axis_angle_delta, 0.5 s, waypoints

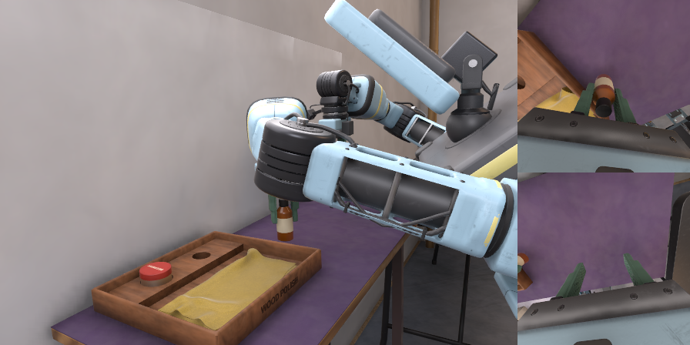R 437 -310 151, 0 0 -100, -25 -97 0, 70. L 518 -62 76, -1 1 -100, -89 -46 0, 34. Base. Camera 289 733 327, 33 -93 -18, -94 -32 -6

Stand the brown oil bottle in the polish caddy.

right position: -0.1 0.0 0.1
left position: 5.0 3.8 3.0; rotation: -0.01 0.00 1.00 14.8; gripper: 0.0
base: 0.0 0.0 0.0
